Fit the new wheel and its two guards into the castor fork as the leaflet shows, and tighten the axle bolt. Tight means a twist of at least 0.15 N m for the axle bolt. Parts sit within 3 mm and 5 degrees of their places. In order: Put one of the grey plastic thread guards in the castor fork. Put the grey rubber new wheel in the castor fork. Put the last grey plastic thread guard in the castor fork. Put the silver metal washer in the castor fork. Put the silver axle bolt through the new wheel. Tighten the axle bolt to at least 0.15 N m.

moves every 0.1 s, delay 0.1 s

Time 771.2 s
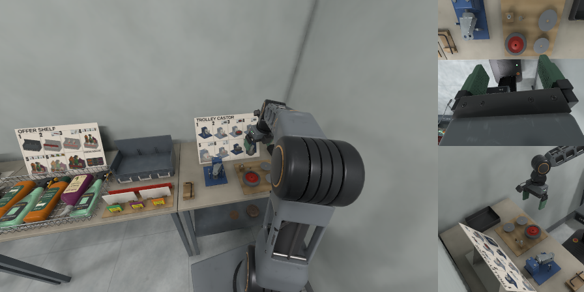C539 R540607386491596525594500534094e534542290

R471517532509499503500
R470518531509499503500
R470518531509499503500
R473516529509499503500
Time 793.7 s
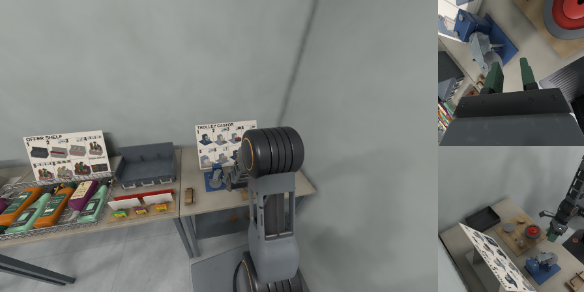C539 R514665375491581558584537461034e525549307

R513506498511511508500
R512506498511511508500
R512507497511511509500
R512507497511510509500
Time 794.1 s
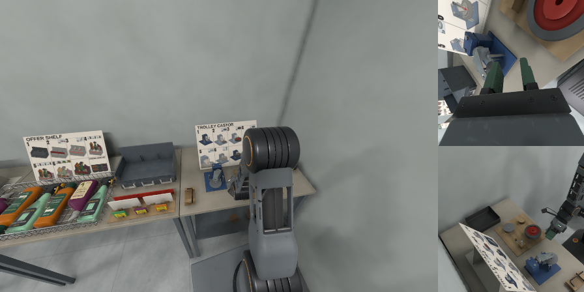C539 R519667375492570571572553456034e526551312

R512506497511510509500
R512505497510510508500
R512505497510509508500
R512506498510508508500
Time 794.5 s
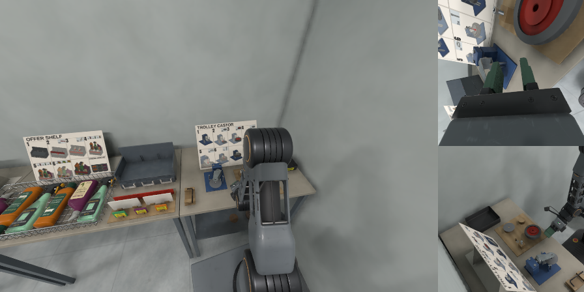C539 R525670373495557582557569455034e528557320

R512506498509508508500
R512505498509507508500
R512505497509505508500
R512505496509503508500
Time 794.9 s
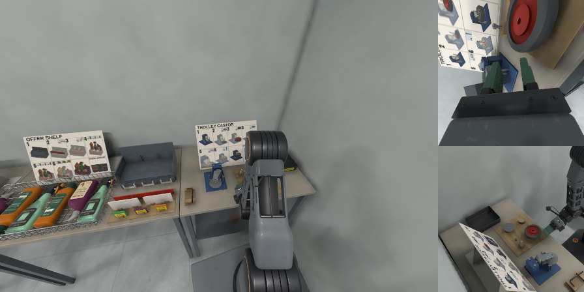C539 R530672372498545589543581460034e530564328

R512504495508501508500
R511503494508499508500
R510504495508498508500
R510504496508498508500
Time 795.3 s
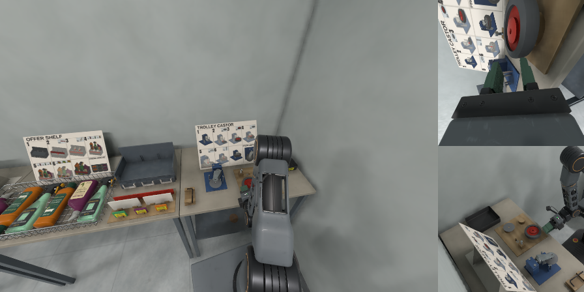C539 R535674370494533594532590470034e538572335

R510504496507498508500
R510504496506497508500
R509504497506497507500
R509503497506498507500
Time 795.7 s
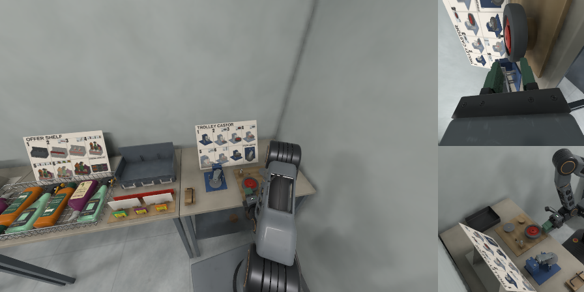C539 R539676368487523596522596480034e550581338

R508503498505499506500
R508503498505499505500
R508504499505499505500
R508503499505499506500
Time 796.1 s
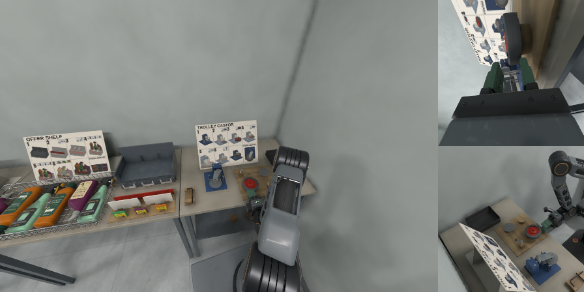C539 R542677368483514598513598488034e558588339

R507503499505499505500
R506503498504499505500
R506503499504499505500
R506503499504500504500
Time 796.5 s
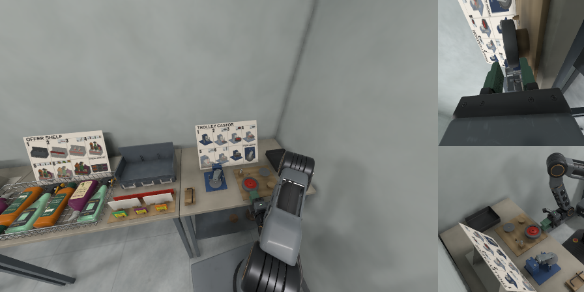C539 R545678367481506598505600495034e565593338

R505503500503500503500
R504503501503499503500
R503501501
R501500500
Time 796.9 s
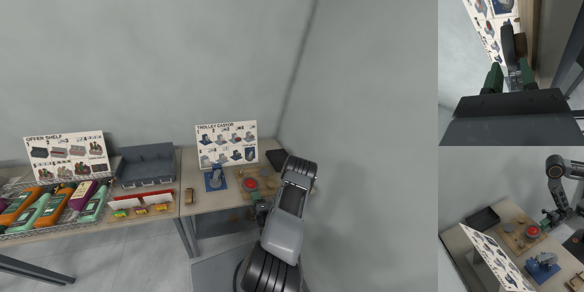C539 R547680367480500598500600500034e568598338

hold
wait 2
R500500504
R499500508
R499500509
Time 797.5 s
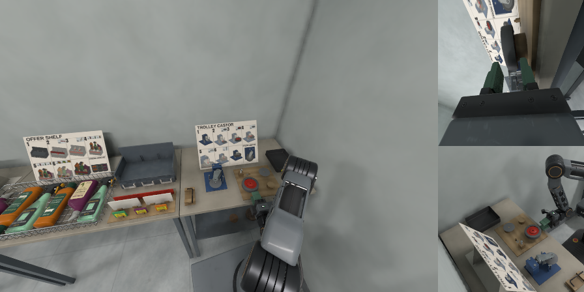C539 R548680368480500598500600500034e568598338

R498500509
R499501508
R499501508500500501500
R499500506
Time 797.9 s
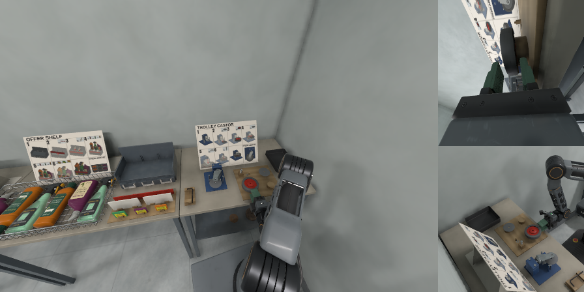C539 R547680371480500598500600500034e565597339

R499500503
R499500502
R500500502
R500500502
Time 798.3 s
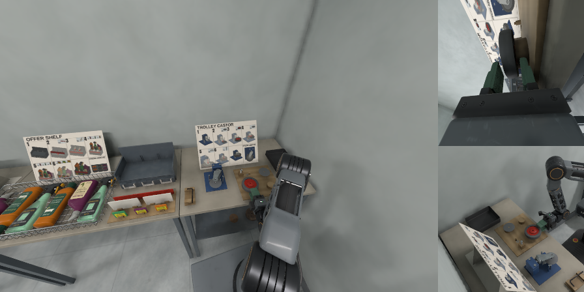C539 R547680373480500598500600500034e564597340

R500500502
hold
hold
hold
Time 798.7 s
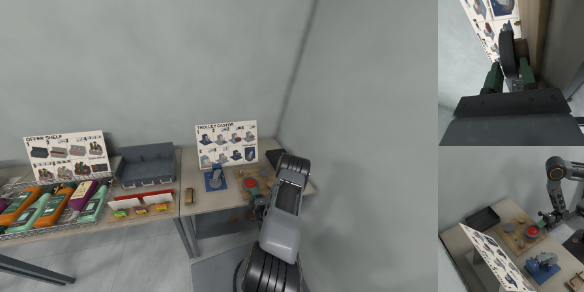C539 R547680374480500598500600500034e564597340

R499500500500500500466
hold
R500500500
hold
hold
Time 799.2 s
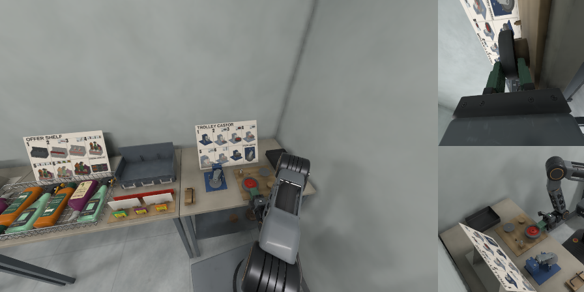C539 R546680374480500598500600500024e563597340

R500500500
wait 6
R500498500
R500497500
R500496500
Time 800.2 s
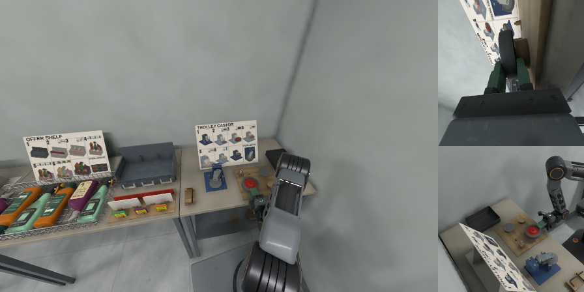C539 R546679374480500598500600500024e563596340

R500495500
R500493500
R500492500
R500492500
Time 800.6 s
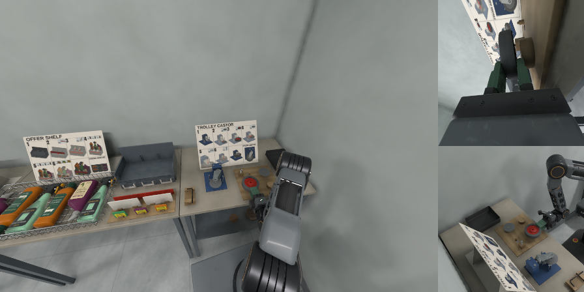C539 R546678374480500598500600500024e563594339

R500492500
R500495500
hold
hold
